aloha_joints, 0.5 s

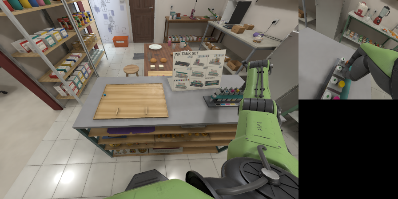R joints 55 54 37 -75 64, 479 -757 130, 17 -5 -98, -21 -98 1, 3, tips 17 34 124, 16 59 126, 7 45 64, -10 42 57. Torso joints 691. Base. Camera 127 -17 584, 65 -14 -75, -21 -98 0
[0.957, 0.939, 0.638, -1.317, 1.120, 0.03, 0.017, 0.034, 0.124, 0.016, 0.059, 0.126, 0.007, 0.045, 0.064, -0.010, 0.042, 0.057, 0.691, 0.000, 0.000, 0.000]

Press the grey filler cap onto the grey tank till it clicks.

[0.950, 0.934, 0.627, -1.302, 1.128, 0.00, 0.017, 0.045, 0.120, 0.018, 0.047, 0.122, 0.007, 0.045, 0.063, -0.010, 0.043, 0.056, 0.691, 0.000, 0.000, 0.000]
